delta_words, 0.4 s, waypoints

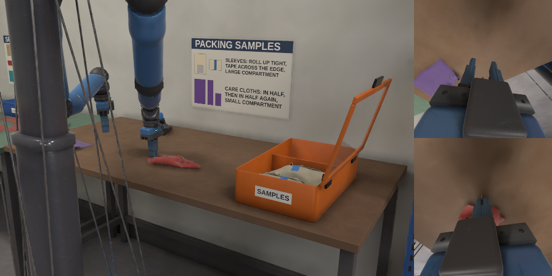R -226 542 1700, 3 100 4, 54 -5 84, 3. L -432 438 1733, 5 100 7, 21 6 -98, 34. Base. Camera 560, 0 27 96, 100 0 0

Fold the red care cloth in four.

R right 9 up 29 away 8 tipaway 4 cw 10 tipright 1 close 3 L right 0 B500500500
